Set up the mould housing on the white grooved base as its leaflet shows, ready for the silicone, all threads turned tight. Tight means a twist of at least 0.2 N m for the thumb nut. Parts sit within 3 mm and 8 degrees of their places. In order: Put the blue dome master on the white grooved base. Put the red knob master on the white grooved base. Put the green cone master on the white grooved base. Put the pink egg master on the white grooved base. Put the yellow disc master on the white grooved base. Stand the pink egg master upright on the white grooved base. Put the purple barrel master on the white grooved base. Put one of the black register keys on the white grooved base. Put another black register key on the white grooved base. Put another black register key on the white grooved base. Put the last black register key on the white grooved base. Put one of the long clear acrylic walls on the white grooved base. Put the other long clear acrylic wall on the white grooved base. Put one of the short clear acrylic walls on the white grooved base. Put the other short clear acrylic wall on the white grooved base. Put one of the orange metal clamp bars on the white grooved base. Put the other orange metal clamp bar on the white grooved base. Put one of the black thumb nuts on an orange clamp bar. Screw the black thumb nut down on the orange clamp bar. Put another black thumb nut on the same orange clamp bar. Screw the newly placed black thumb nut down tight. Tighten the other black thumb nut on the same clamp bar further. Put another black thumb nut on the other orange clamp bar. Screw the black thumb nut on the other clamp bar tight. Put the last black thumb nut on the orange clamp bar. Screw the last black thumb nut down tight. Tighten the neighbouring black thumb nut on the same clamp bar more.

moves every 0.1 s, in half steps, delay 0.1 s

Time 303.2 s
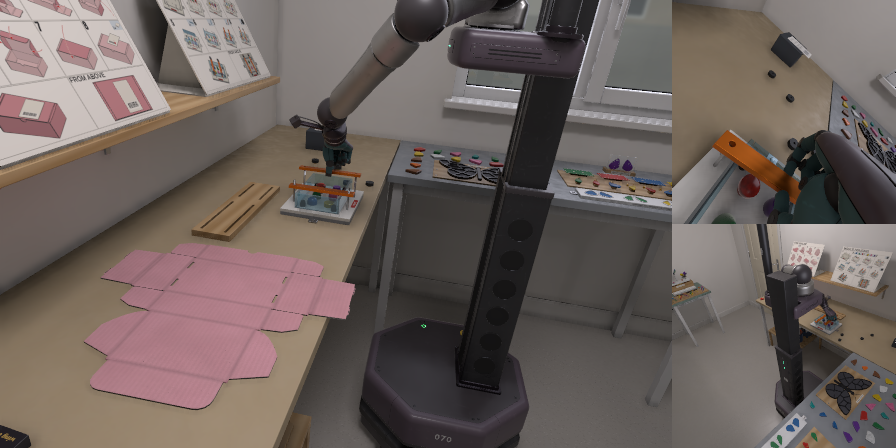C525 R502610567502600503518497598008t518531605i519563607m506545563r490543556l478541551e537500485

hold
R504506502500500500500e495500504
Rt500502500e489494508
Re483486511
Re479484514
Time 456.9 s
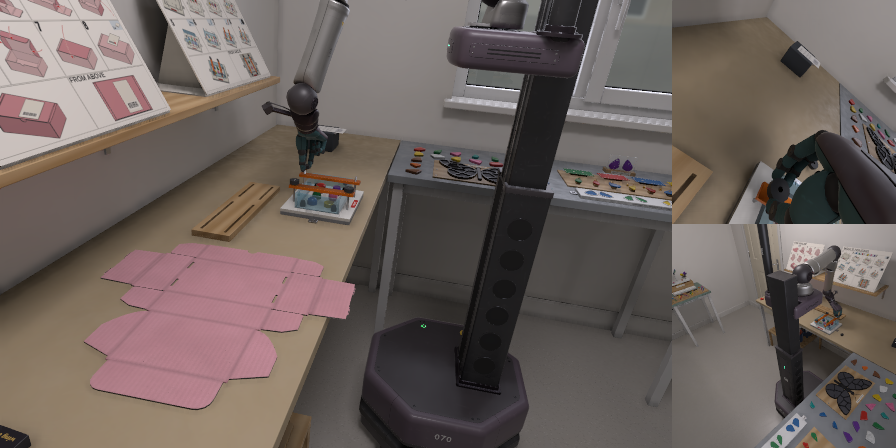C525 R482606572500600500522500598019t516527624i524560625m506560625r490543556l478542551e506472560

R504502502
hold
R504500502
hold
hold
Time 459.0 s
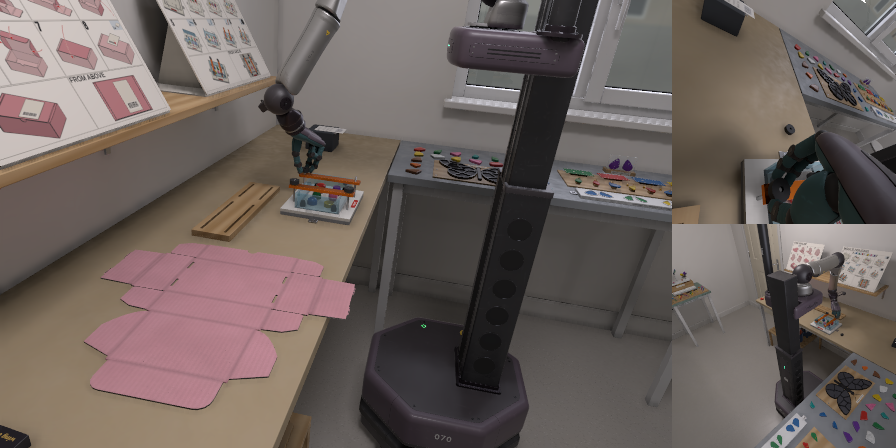C525 R482608571500600500577500564018t513527624i524560625m506561626r490543556l478542551e507482569

R500498500499568502500
R500498500499542502500e504514514
hold
R499498502
hold
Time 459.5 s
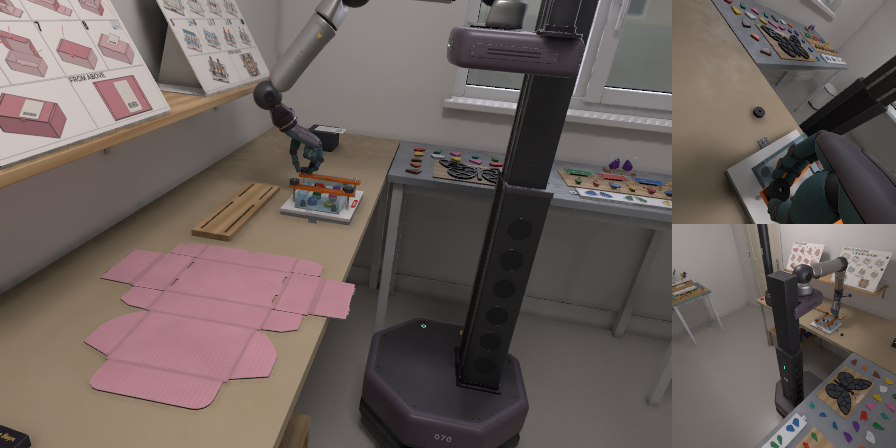C525 R483608571500600500597500524019t514527624i524560625m506561625r490543556l478542551e509487575

hold
R499498502500494500500t502509498i499495499m500496499
R499498502500488500500t500499500i500499500m500499500
R499498502500474500500t500498500i500502500m500502500
R501498503501460503500t500496500i500504500m500504500
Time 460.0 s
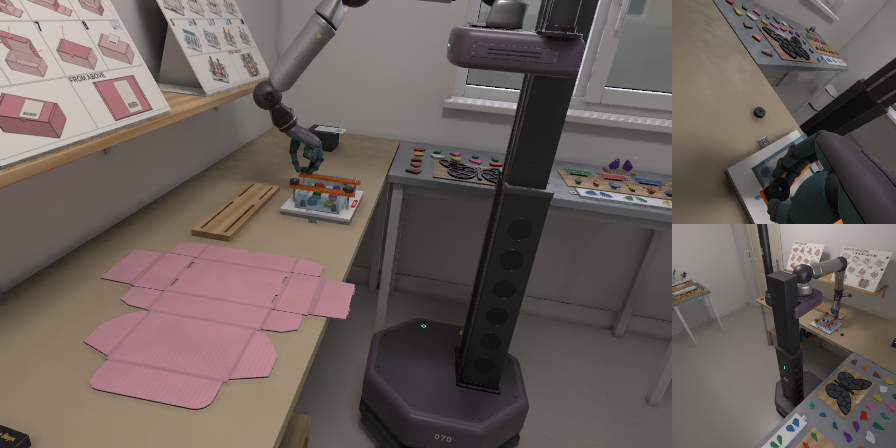C525 R483608571501600500596500529022t514526624i524562626m506562626r490543556l478542551e508487574

R501500503501426503500t500493500i500510499m500510499r500499502l500499501
R502500501501394503500t501496500i500509499m500510499r500496503l501498505
R503498499500372500500t501499500i500506499m501506499r500499505l500499504
R503496499500362500500i500501500m501501500r500499503l501498504
R503496499500360500500r500501505l500499504e490440425
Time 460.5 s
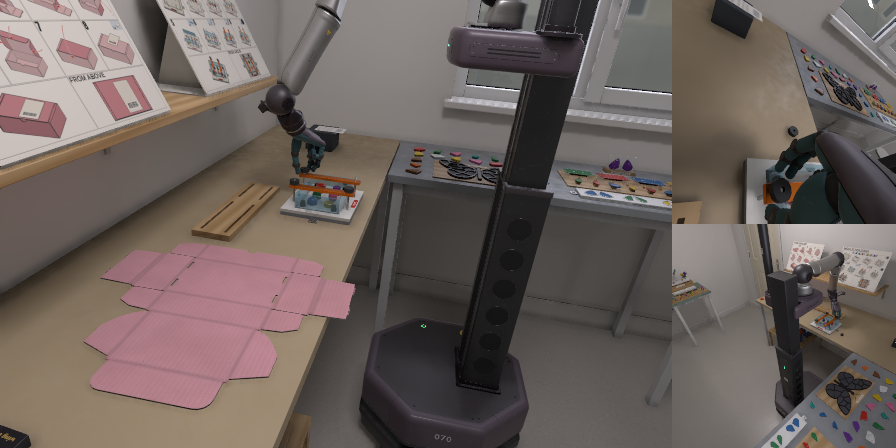C525 R482608572500600500553500585036t515521624i524572625m506573625r490541560l478540555e506478565

R503498499502362501500l501499504
R503498499502372501500m500499500r500501503
R503498499502382501500r500500502e500470416
R502498501500392500500l500500501
R504498502501398498500r500499501
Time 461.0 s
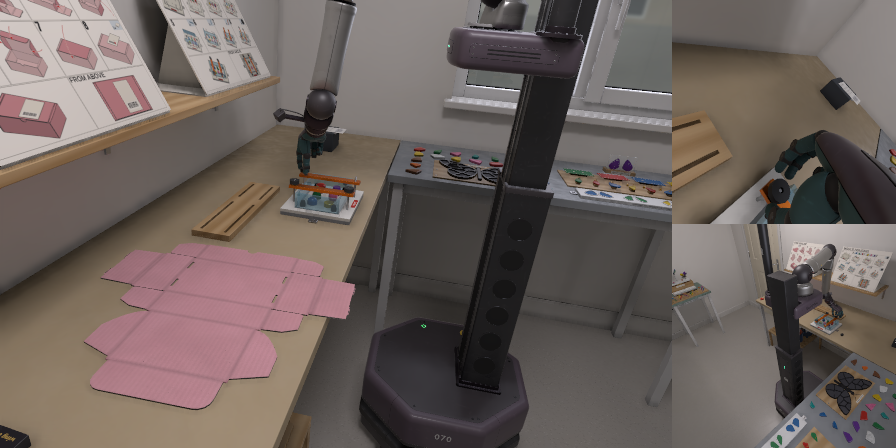C525 R482608572499600500465500594035t515522624i524571625m507571625r490541565l479539559e505469548

R504500500501402498500r500499501e500496521
R506500501500400500500e504500595
R504500500497392501500e516502670
R501498498497382501500e538504718
R497498496496372503500e571512746
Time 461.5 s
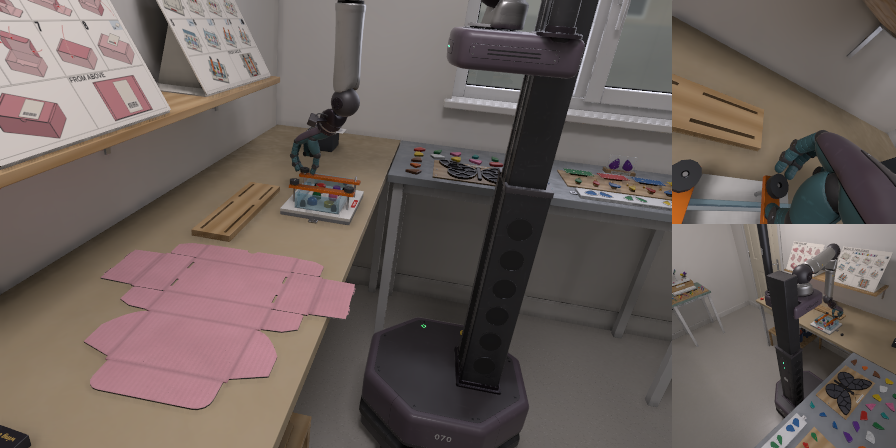C525 R483608571502600500410502544035t515522624i524571625m507571625r490540566l479539560e507469568

R496496498495366504500e604526751
R497496501497368505500e643546751
R498494504497372505500e675574736
R495494504499378506500
R493492512499384506500e707656656
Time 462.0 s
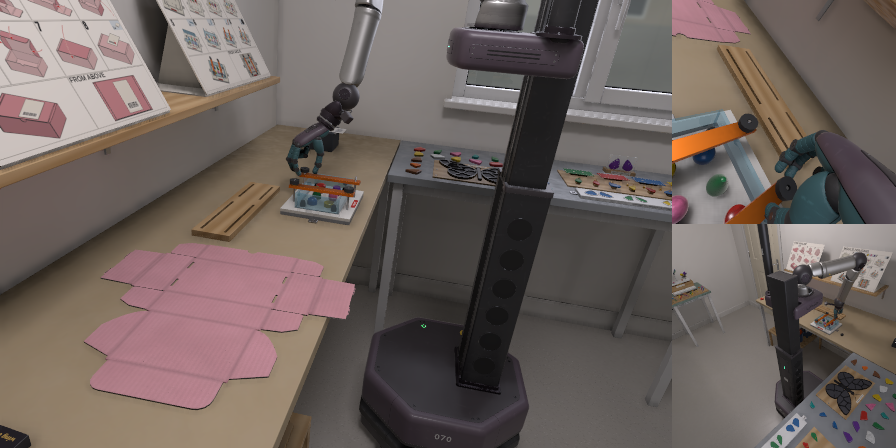C525 R484609569503600499407502462035t515522624i524571625m507571625r490540566l479539560e526474607

R492494519502388505500e676674594
R492492519500380504500e611656534
R494492511498370504500
R499496506497364501500e452564454
R501496498496374500500e416522441
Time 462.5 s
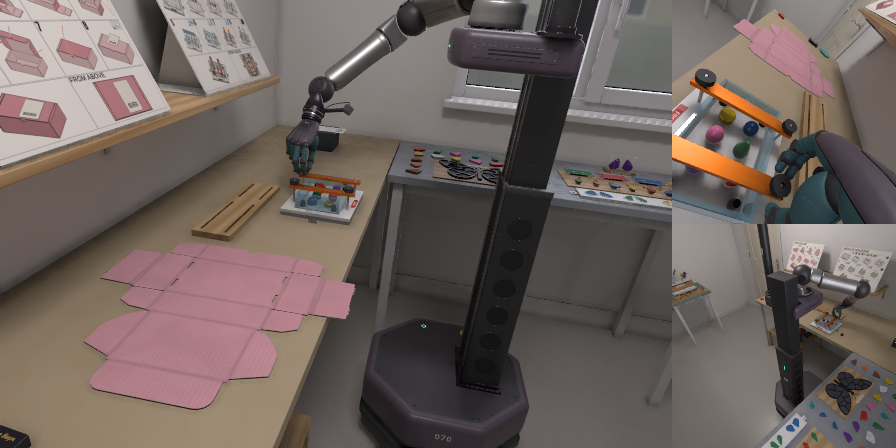C525 R482608572500600502479501402035t515522624i524571625m507571625r490540566l479539560e553506623

R500496496496414500500
hold
R501496498500486500500
hold
R502498501
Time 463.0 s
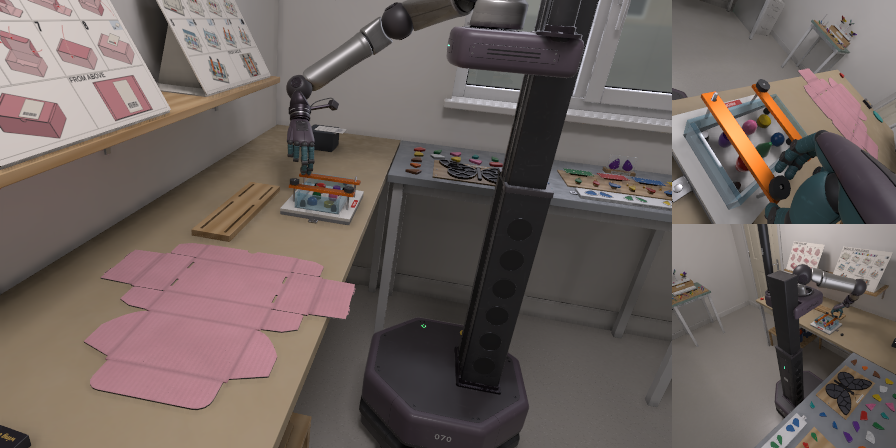C525 R482608571500600500517500402035t515522624i524571625m507571625r490540566l479539560e544506618

hold
hold
hold
R501500498
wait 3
R501498498500502500500t500501500i500498500m500498500
R502498496500504500500t500504500i500496500m500496500
R504498497500508500500i500496500m500496500
R504498497500512500500t500504500i500496500m500496500
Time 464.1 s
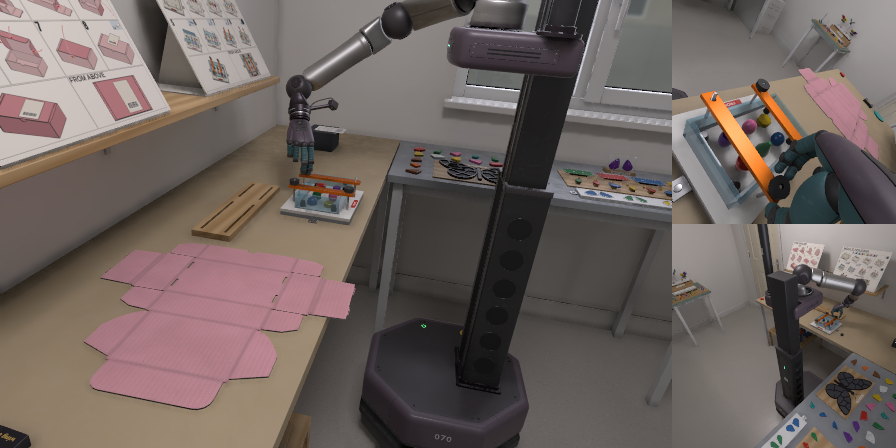C525 R482608571500600500516500401031t515523624i524569625m507569625r490540566l479539560e544506618

R503498499500524500500t500503500i500496500m500496500
R503498499500540500500t500503500i500496500m500496500
R504498497500572500500t499503500i500495500m500496500
R504498497500602500500t500499500i499495500m499500500
R504498497500622500500t501506499i499498499m499497499l500500499
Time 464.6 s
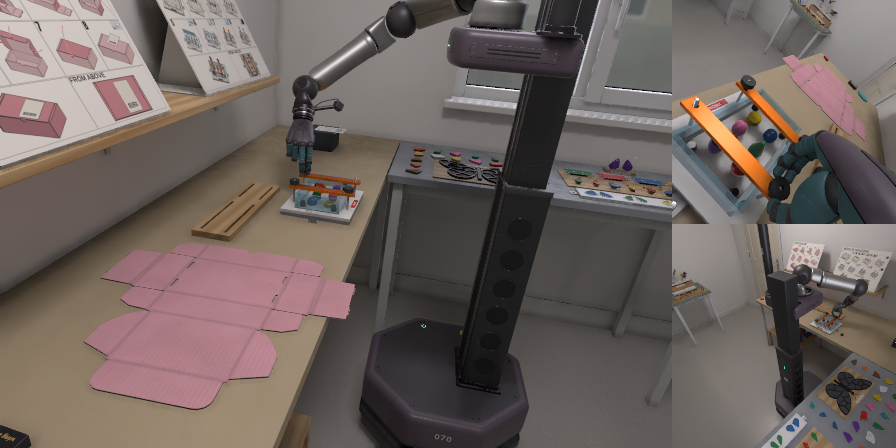C525 R482608571500600500487500401022t514527624i524563626m507564625r490540566l479539560e551503623

R502500496500628500500t503514496i499496498m500494497r500500497l501500498
R502500496499624502500t503519494i499494497m500491496l501500497
R501498494497622501500t502517495r500500497
R500496496499624502500i499494498m500491497r500500497l501500497
R498496499499628502500t504517495r500500497e357418374
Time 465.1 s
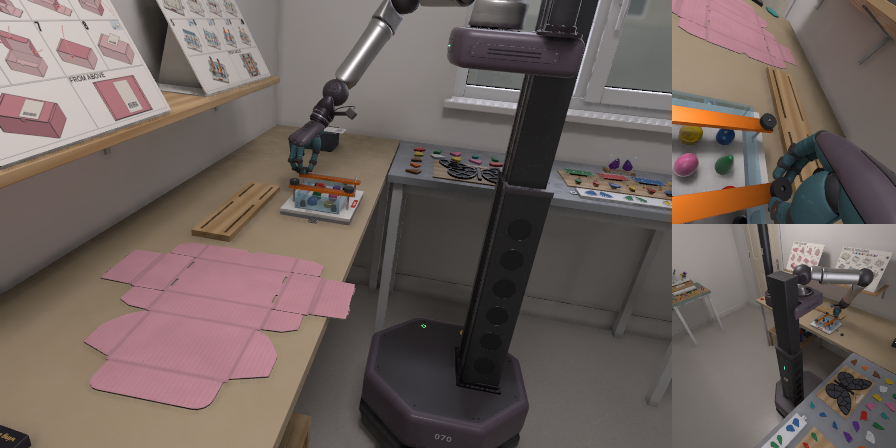C525 R483608570501600499415500447019t513529624i524561624m506564625r490540563l479539557e537481618

R497496501504634502500i499495499r500500497l500501498e388460383
R498496504504636500500r500500497l500500498
R499496502505638498500
R502498501504636497500r500501498l500501498e447526429
R502498501504636497500
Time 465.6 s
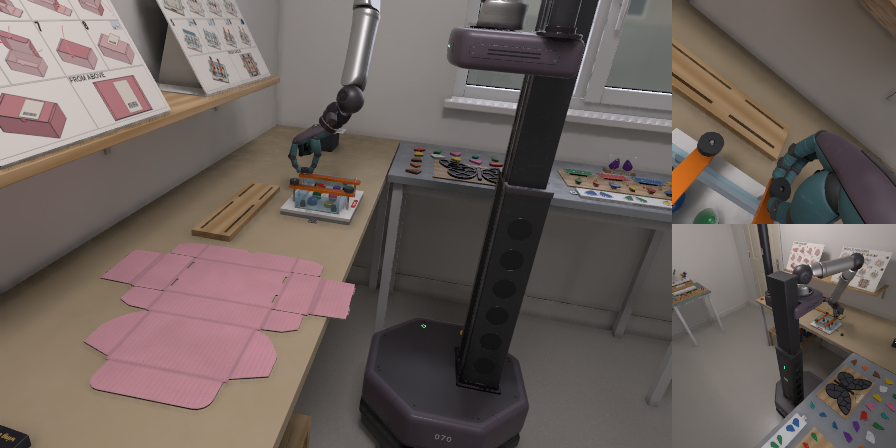C525 R482608571499600499408500540019t515528624i524561625m507563625r491540559l479539553e519477598

R503498499501636498500e479548464
R503498499501638498500t502518495r499501499l500501499
R503498499499638497500
R503498499499638497500
R503498499498638499500r500501499l500501499e502566488
